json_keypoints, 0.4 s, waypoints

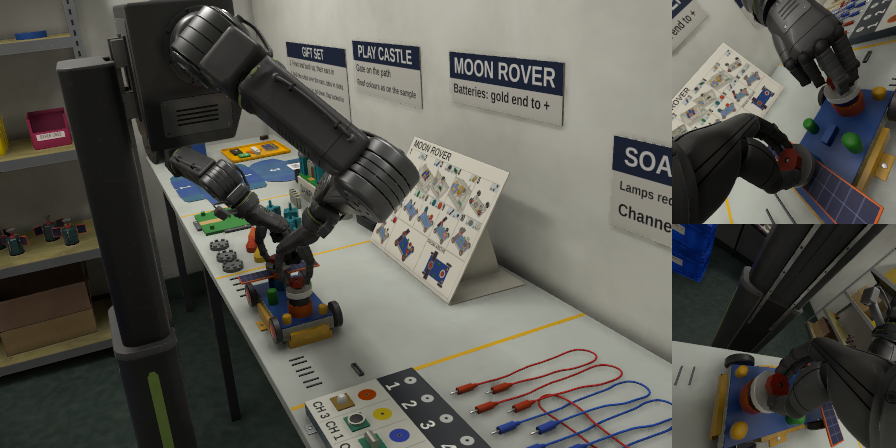R 191 -71 920, 0 0 -100, -81 59 0, 25, tips 12 19 104, 20 57 105, 5 58 105, -9 34 54, -18 32 49. L 192 65 919, 0 0 -100, -92 40 0, 25, tips 13 -21 104, 20 -58 105, 5 -58 105, -8 -34 55, -18 -33 49. Base. Camera -120 -1171 1451, 32 88 -35, 92 -38 -9
{"right": {"points": [190.6, -70.7, 1040.0, 209.3, -84.0, 920.1, 172.5, -57.5, 920.0], "thumb": [12.2, 19.4, 104.0], "index": [20.2, 56.9, 105.4], "middle": [5.3, 57.7, 105.0], "ring": [-8.6, 33.9, 54.3], "little": [-17.9, 32.4, 49.4]}, "left": {"points": [191.9, 64.7, 1039.2, 171.0, 73.5, 919.2, 212.5, 55.6, 919.2], "thumb": [13.4, -20.6, 104.2], "index": [19.9, -58.5, 104.9], "middle": [5.3, -58.2, 105.0], "ring": [-8.0, -33.6, 54.7], "little": [-17.8, -33.1, 49.0]}, "base": [0.0, 0.0, 0.000]}

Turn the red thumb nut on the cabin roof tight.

{"right": {"points": [190.3, -70.7, 1040.4, 191.0, -85.3, 920.5, 190.1, -56.7, 920.4], "thumb": [15.3, 38.0, 99.0], "index": [18.2, 46.6, 102.3], "middle": [5.4, 49.3, 101.8], "ring": [-8.6, 33.9, 51.1], "little": [-16.5, 32.5, 46.3]}, "left": {"points": [192.3, 65.0, 1039.5, 187.1, 78.0, 919.5, 196.7, 51.5, 919.5], "thumb": [14.1, -38.0, 99.1], "index": [19.2, -51.1, 103.1], "middle": [4.7, -48.6, 101.7], "ring": [-8.0, -33.6, 51.6], "little": [-17.7, -33.1, 47.9]}, "base": [0.1, -0.8, 0.000]}
